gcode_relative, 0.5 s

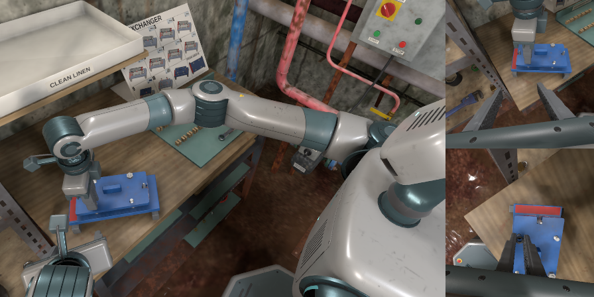R 673 142 105, 0 0 -100, 62 -79 0, 16. L 568 266 199, 52 -37 -77, -58 -82 0, 76. Base. Camera 231 381 848, 24 -61 -75, -87 -48 11

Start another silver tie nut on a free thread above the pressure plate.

T1 G91 G1 X0.0 Y0.0 Z-7.9 A0.0 B0.0 C0.0 S9.1
